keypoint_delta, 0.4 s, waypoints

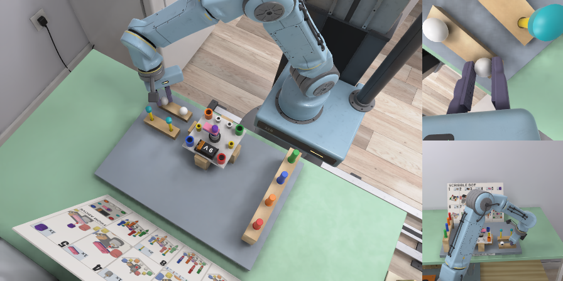R -141 791 479, 12 94 -32, -93 0 -37, 22. Camera 852, 1 91 41, 100 -1 0

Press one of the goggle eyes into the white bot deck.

R504445498479500492520500508
